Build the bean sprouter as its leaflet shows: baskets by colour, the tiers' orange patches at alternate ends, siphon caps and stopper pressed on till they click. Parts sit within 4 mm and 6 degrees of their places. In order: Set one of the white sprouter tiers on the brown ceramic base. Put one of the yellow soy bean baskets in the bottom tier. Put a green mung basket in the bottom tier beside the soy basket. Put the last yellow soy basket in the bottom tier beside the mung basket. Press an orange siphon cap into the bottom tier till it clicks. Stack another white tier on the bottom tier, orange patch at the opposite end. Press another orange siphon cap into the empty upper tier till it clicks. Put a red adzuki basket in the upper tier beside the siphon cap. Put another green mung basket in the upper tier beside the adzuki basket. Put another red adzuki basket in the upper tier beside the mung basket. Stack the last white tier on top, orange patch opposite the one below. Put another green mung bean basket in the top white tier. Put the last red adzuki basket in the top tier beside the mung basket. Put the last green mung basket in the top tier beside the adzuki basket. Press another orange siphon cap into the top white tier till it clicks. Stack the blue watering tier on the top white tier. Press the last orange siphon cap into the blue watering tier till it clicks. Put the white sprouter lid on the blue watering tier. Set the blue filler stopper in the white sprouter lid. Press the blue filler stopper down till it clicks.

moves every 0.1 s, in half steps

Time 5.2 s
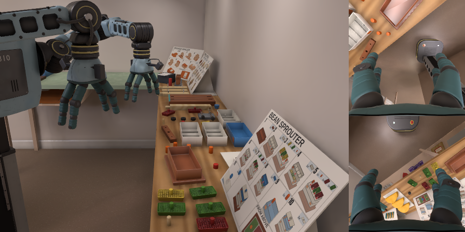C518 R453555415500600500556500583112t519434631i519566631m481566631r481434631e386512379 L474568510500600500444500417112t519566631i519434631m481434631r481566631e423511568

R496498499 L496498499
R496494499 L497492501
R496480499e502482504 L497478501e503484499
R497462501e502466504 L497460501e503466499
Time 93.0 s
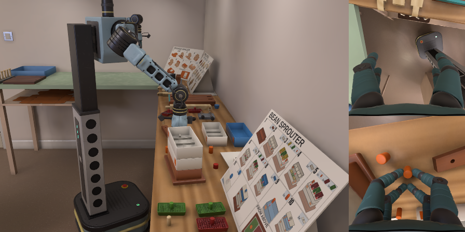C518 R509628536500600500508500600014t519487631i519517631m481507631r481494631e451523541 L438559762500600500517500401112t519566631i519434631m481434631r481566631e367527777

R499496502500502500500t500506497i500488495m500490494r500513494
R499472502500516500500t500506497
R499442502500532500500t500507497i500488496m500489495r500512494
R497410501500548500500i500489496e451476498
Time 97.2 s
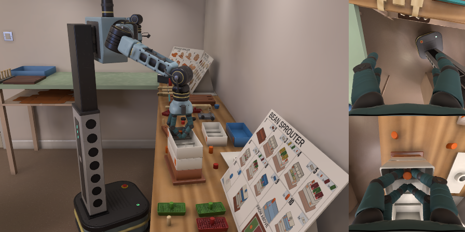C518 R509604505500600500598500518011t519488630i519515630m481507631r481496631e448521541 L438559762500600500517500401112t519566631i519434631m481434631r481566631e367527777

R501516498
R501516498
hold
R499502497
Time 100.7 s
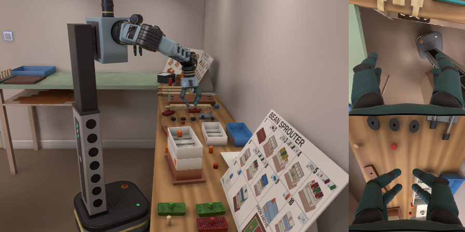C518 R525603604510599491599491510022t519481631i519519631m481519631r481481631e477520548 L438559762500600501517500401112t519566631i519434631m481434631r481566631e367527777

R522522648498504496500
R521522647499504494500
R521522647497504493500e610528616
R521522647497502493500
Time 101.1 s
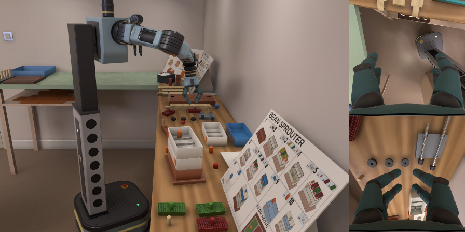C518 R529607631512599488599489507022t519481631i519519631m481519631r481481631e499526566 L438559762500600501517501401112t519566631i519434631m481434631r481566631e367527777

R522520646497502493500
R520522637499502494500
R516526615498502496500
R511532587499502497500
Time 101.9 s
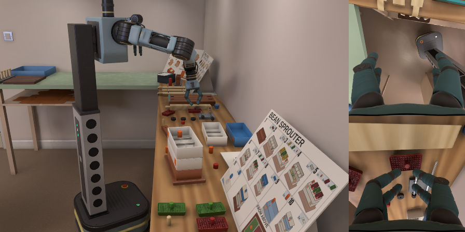C518 R532619660515598485599486505022t519481631i519519631m481519631r481481631e512535598 L438559762500600500517500401112t519566631i519434631m481434631r481566631e366527777

hold
hold
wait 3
R499500494
hold
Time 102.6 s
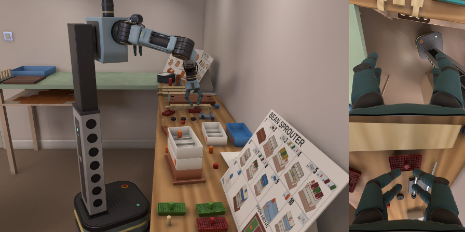C518 R533619660515598485599485505022t519481631i519519631m481519631r481481631e512535599 L438560762500600500517500401112t519566631i519434631m481434631r481566631e366526777

hold
R499498497
hold
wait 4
R503514499500498500500
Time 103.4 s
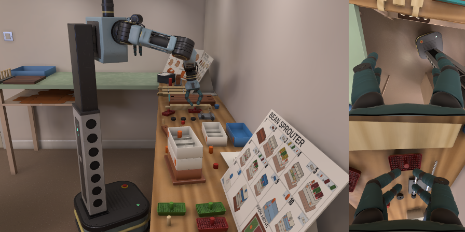C518 R533619660515598485599485505022t519481631i519519631m481519631r481481631e512535598 L438560762500600500517500401112t519566631i519434631m481434631r481566631e366526777

R504526501500494500500
R504538501
R503536499t500505500i500495500m500496500r500504500
R500526500
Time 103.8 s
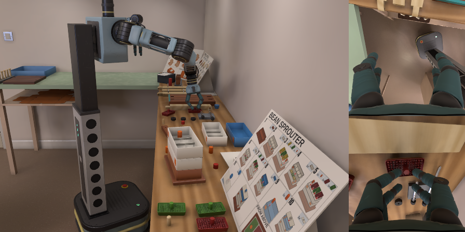C518 R534625660515598485599486508018t519483631i519517631m481517631r481483631e512537600 L438560762500600500517500401112t519566631i519434631m481434631r481566631e366526777

Ri500495500m500496500r500505500
Rt500504500i500495500m500496500r500505500
R499502497500500500500t500504500i500497500m500496500r500504500
Ri500500499m500496500r500505500
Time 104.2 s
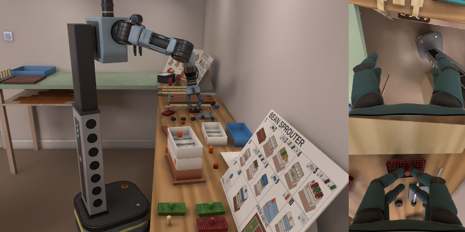C518 R534626660515598486599486508010t519489631i519515632m481513631r481488631e512538601 L438560762500600500517500401112t519566631i519434631m481434631r481566631e366526777

Rt500499500i500500499m500496500r500505500
Rm500496500
Rm500496500r500505500
Rt500498501m500496500r500505500
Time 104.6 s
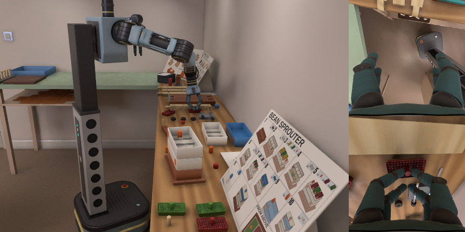C518 R534626660515598486599486508011t519489630i519515631m481509631r481493631e512538601 L438560762500600500517500401112t519566631i519434631m481434631r481566631e366526777

Rm500496500
Rm500499500r500501500
Rt500502499i500494498m500495497r500505497
Rt500505498i500489496m500490495r500510495
R499496497r500510495
R499472497
R499442497t500503499i500494498m500494497r500506497
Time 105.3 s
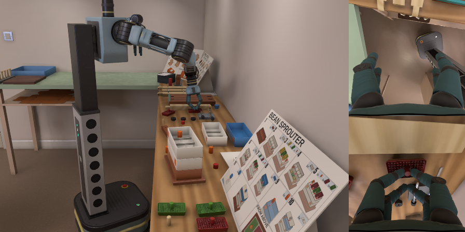C518 R534625660515598486599486508008t519489630i519513630m481507630r481495631e512538600 L438560762500600500517500401112t519566631i519434631m481434631r481566631e366526777

R497412491500498500500t500501500i500497499m500497499r500504498
R495398479t500502499i500496499m500496498e503450461
R492402451t500503499i500495499m500494498r500506498
R488418422t500505498i500494498m500493497r500507497
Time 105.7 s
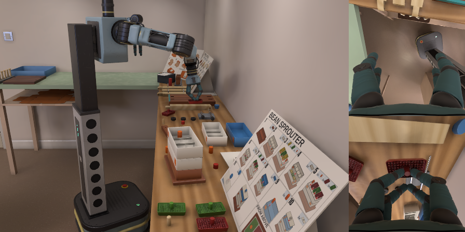C518 R533609657516598486598485509009t519489630i519514631m481507631r481495631e512530593 L438560762500600500517500401112t519566631i519434631m481434631r481566631e366526777

R482442388499498502500i500493497m500492496r500508496
R477462363t500506498i500492497m500491496r500509496
R476476351499498502500i500491497
R474480347m500491496r500509496
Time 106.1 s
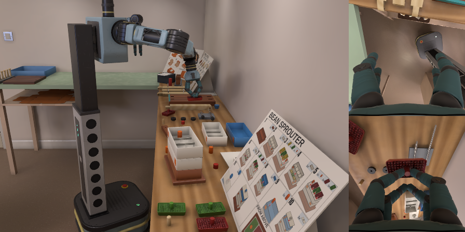C518 R531600635516598487598485510008t519489630i519513631m481507630r481495631e503525571 L438559762500600500517500401112t519566631i519434631m481434631r481566631e366526777

R474482347499498502500
R474482347
R474480347497498501500
R474480347497498501500e365478425
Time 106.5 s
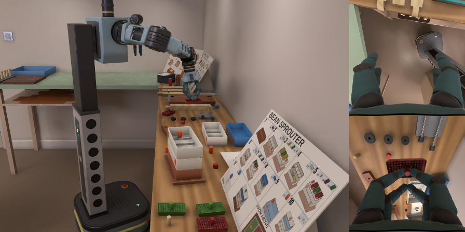C518 R527597608516598487598485511008t519489630i519513631m481507630r481495631e482521551 L438559762500600500517500401112t519566631i519434631m481434631r481566631e367527777

R474480347e362484440
R476480348499498502500
R473480348499498502500
R474480349
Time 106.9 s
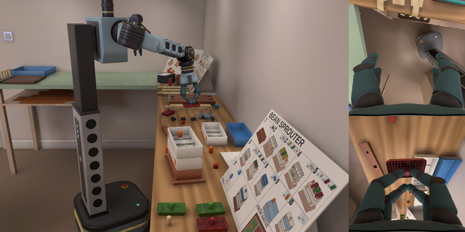C518 R523594581516598488598486513008t519489630i519513631m481507630r481495631e457517542 L438559762500600500517500401112t519566631i519434631m481434631r481566631e367527777

R474480349497498501500e392482494
R476480348e407490502
R474480349498498499500
R474480349498498499500
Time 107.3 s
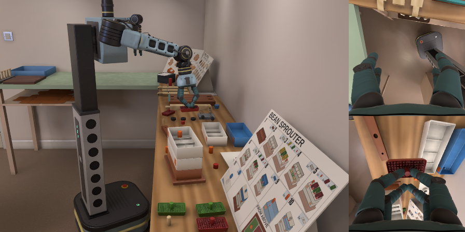C518 R519590554516598488598486514008t519489630i519513631m481507630r481495631e440515542 L438559762500600500517500401112t519566631i519434631m481434631r481566631e367527777

R474480349
R474480349497498501500e469498506
R476478351e483506503
R476480351497498501500e494514498 Le500494500
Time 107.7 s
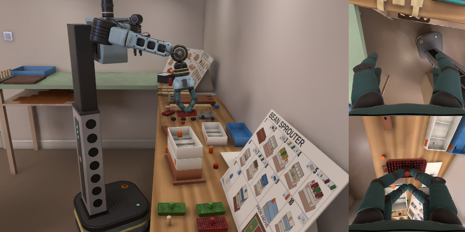C518 R516587527516598488598486516008t519489630i519513631m481507630r481495631e433514543 L438559762500600500517500401112t519566631i519434631m481434631r481566631e367528777

R476480355498498499500
R478484362498498499500
R481494383
R485506408497498501500
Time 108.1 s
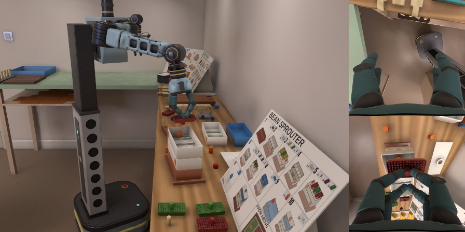C518 R512584502517598488597485517008t519489630i519513631m481507630r481495631e435517542 L438559762500600500517500401112t519566631i519434631m481434631r481566631e367527777

R490524440
R493536464
R497532483
hold
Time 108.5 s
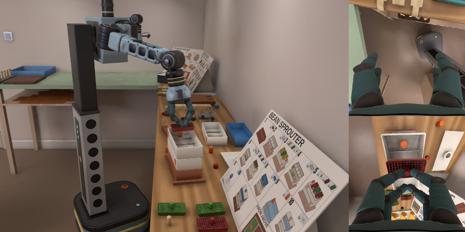C518 R511589493517598488597486517008t519489630i519513631m481507630r481495631e439520541 L438559762500600500517500401112t519566631i519434631m481434631r481566631e367527777

hold
Rt500504498i500495498m500494497r500506497
Rt500502499i500497499m500496499r500504498
hold
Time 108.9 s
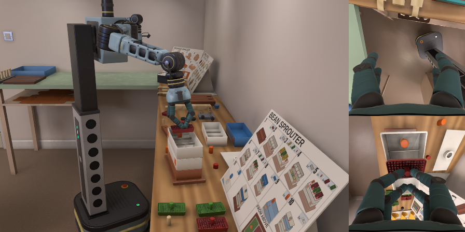C518 R511590493517598487597486518008t519489630i519514631m481507630r481495631e439520541 L438559762500600500517500401112t519566631i519434631m481434631r481566631e367527777

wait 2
R499498504
hold
R498498503
hold
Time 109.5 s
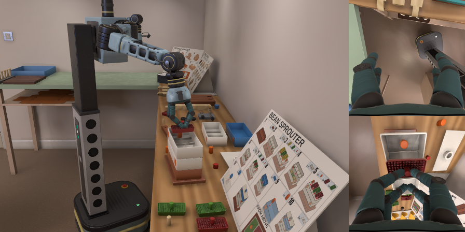C518 R511590494517598487597486518009t519489630i519514631m481507631r481495631e439520541 L438559762500600500517500401112t519566631i519434631m481434631r481566631e367527777

hold
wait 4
R499500502501494496500
R499506502500490493500
R497524501
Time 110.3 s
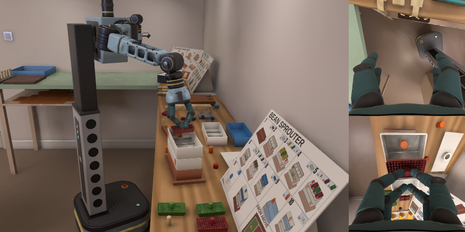C518 R511591494520597488596483521009t519489630i519514631m481507631r481494631e438520542 L438559762500600500517500401112t519566631i519434631m481434631r481566631e367527777

R497542501
R498548499
R500544500t500503499m500495498r500505498
R499534502t500504499i500495498m500494497r500506497
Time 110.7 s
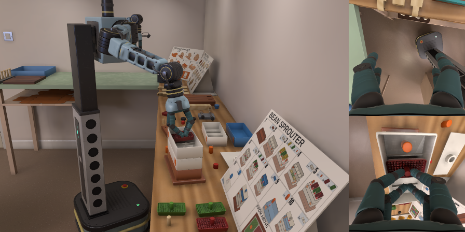C518 R511599494520597488596483522009t519489630i519514631m481507631r481495631e439523542 L438559762500600500517500401112t519566631i519434631m481434631r481566631e367527777

R499528502i500493498m500493497r500507497
Ri500495498m500494497r500506497
R497506501t500502499i500497499m500496498r500504498
hold
Ri500495498
hold
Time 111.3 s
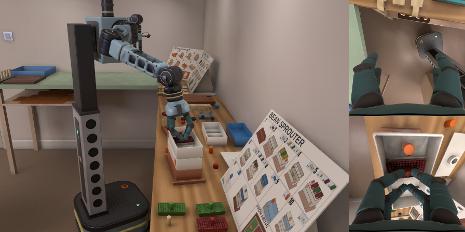C518 R511602494520597488596483522009t519490630i519515631m481507631r481494631e440525542 L438559762500600500517500401112t519566631i519434631m481434631r481566631e367527777

Rt500501500i500496499m500497499r500503499
Rt500501500i500499500m500499500r500501500
R499498502t500499500i500501500m500501500r500499500
Rt500496500i500503500m500503500r500497500
Rt500494500i500505500m500505500r500495500
Rt500491501i500507500m500510500r500489500
R498494499t500490501i500503500r500489500
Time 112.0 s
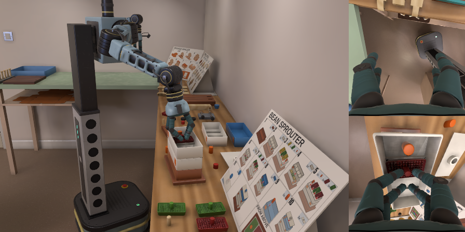C518 R511602494520597488596483522018t519485630i519519631m481512631r481489631e440525542 L438559762500600500517500401112t519566631i519434631m481434631r481566631e367527777

R497470501t500490501i500500499m500507500r500492500
R492444504502502501500t500492501
R468436522509512511500t500498501i500498500
R444444539516522523500t500504500r500499500
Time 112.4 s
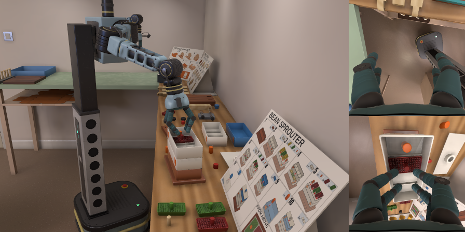C518 R509594495518598489597484519028t519476631i519520631m481519631r481482631e437521542 L438559762500600501517501401112t519566631i519434631m481434631r481566631e367527777

R432466546521526529500t500505500
R440486541521526529500
R462498527515518520500
R483502515
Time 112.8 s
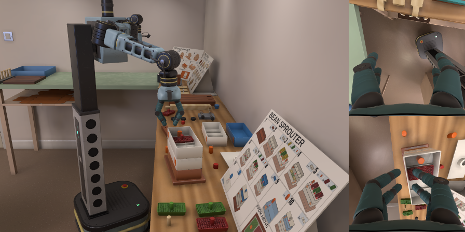C518 R499590502501600499600499504022t519480631i519519631m481519631r481481631e435516542 L438559762500600500517500401112t519566631i519434631m481434631r481566631e367527777

hold
hold
hold
hold
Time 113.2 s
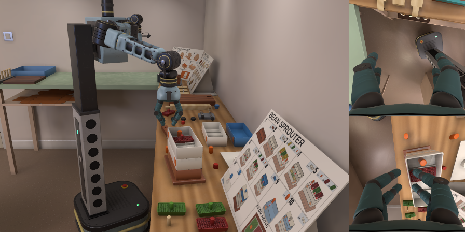C518 R498591502500600500600500503022t519481631i519519631m481519631r481481631e435516542 L438559762500600500517500401112t519566631i519434631m481434631r481566631e367527777

B497495500
B493485500
B488475500
B483466500
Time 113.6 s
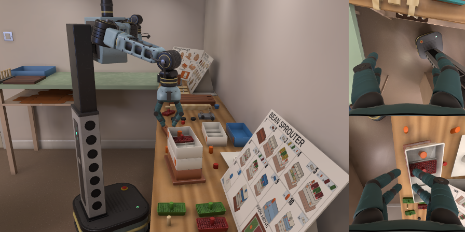C518 R498590495500600499600500503022t519481631i519519631m481519631r481481631e436516536 L439560755500600500517500401112t519566631i519434631m481434631r481566631e367527771

B478457500
B475450500
B473446500
B472443500
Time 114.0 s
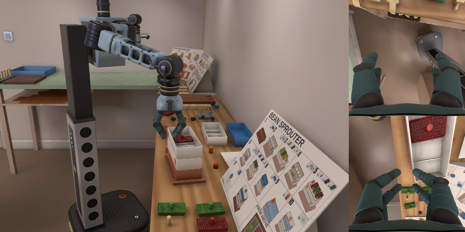C518 R500591469500600500600500503022t519481631i519519631m481519631r481481631e437516512 L440559729500600500517500401112t519566631i519434631m481434631r481566631e368527748

B471442499
B471442499
B473445500
B475450500
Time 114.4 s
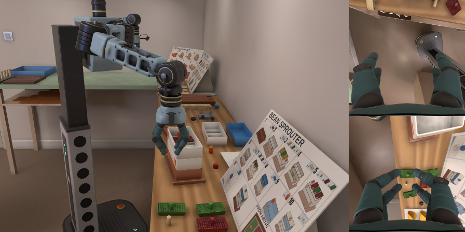C518 R501591441500600500600500503022t519481631i519519631m481519631r481481631e439516484 L442559700500600501517501401112t519566631i519434631m481434631r481566631e370527720

B478456500
B482464500
B487473500
B491483500
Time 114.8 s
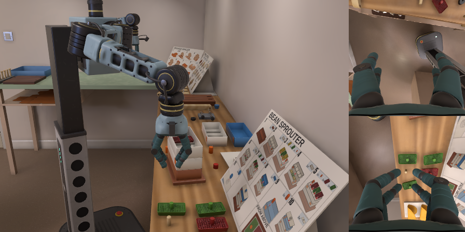C518 R502591425500600500600500503022t519481631i519519631m481519631r481481631e439516466 L442559684500600501517501401112t519566631i519434631m481434631r481566631e371526702

hold
hold
hold
R501498503
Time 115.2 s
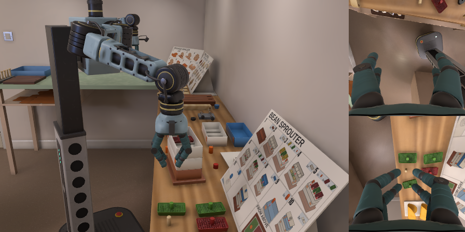C518 R502590425500600500600500503022t519481631i519519631m481519631r481481631e439516464 L442560685500600500517500401112t519566631i519434631m481434631r481566631e371526700

hold
hold
hold
hold
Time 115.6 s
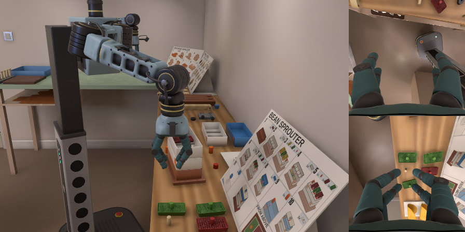C518 R502591424500600500600500503022t519481631i519519631m481519631r481481631e439516464 L442559684500600501517501401112t519566631i519434631m481434631r481566631e371527700

hold
R498528503
R499564502
R500608500
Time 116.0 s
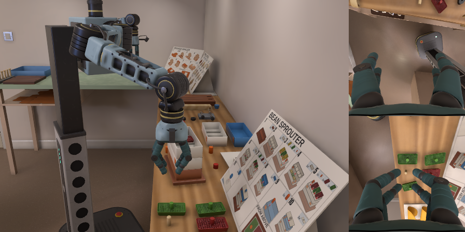C518 R502598425500600500600500503022t519481631i519519631m481519631r481481631e440518464 L442559684500600500517500401112t519566631i519434631m481434631r481566631e371527700

R500630500
R500624500498498499500
R499600502
R499558502
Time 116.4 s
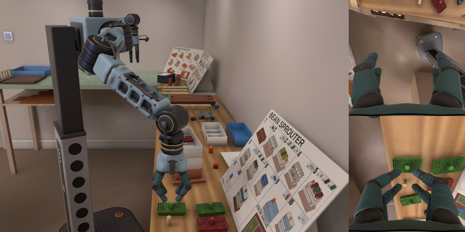C518 R502618425500600500600500503022t519481631i519519631m481519631r481481631e447527464 L443559684500600500517500401112t519566631i519434631m481434631r481566631e371527700

hold
R499504502
hold
hold
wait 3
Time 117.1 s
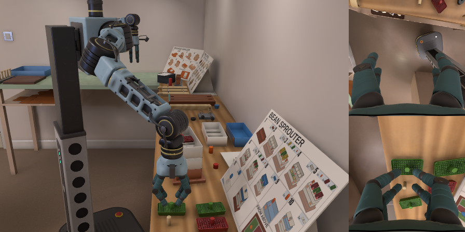C518 R502620425500600500600500503022t519481631i519519631m481519631r481481631e448528464 L442559684500600500517500401112t519566631i519434631m481434631r481566631e371527700

R499512497500502500500
R500524493
R502534494
R499536497t500505500i500494500m500495500r500505500
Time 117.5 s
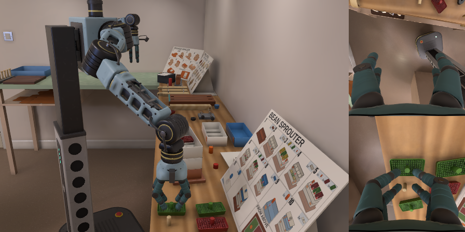C518 R502624424500600500600500503022t519481631i519519631m481519631r481481631e450530464 L442559684500600500517500401112t519566631i519434631m481434631r481566631e371527700

R500524500
R497510501500500500500t500505500i500494500r500505500
Rt500505500i500494500m500495500r500505500
Rt500505500i500494500m500495500r500505500
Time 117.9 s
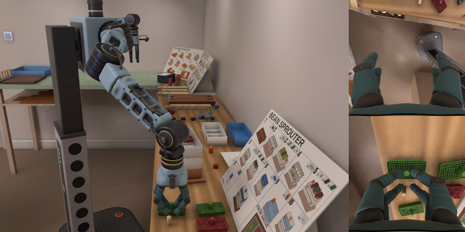C518 R502627424500600500600500503011t519486631i519513631m481514631r481486631e451532465 L442559684500600500517500401112t519566631i519434631m481434631r481566631e371527700

Rt500503500i500499500r500505500
Rt500499500m500495500r500505500
R500500500m500495500r500505500
Ri500499499m500495500r500505500
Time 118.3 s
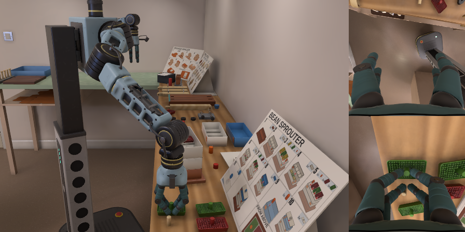C518 R502627424500600500600500503011t519486632i519513632m481508631r481492631e451532465 L442559684500600500517500401112t519566631i519434631m481434631r481566631e371527700

Rt500502500i500497499m500499500r500501500
Rt500506498i500492497m500496497r500505497
Rt500509497i500488495m500491495r500509495
R499494502i500488495r500510495
R499470502i500488495m500491496
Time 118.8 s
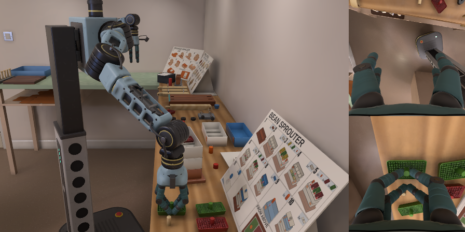C518 R503626424500600500600500503008t519488631i519512631m481506630r481494630e451532465 L442559684500600500517500401112t519566631i519434631m481434631r481566631e371527700

R497440501500498500500
R497410501500496500500
R497390501500494500500
R499378502
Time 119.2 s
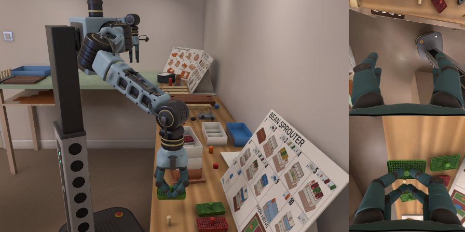C518 R502611424500600500600500505008t519488631i519512631m481506630r481494630e446525464 L442559684500600501517501401112t519566631i519434631m481434631r481566631e371527700

R501376503502494501500
R502378511502494501500
R505384528502494501500e467462506
R513406562501494498500e463464508
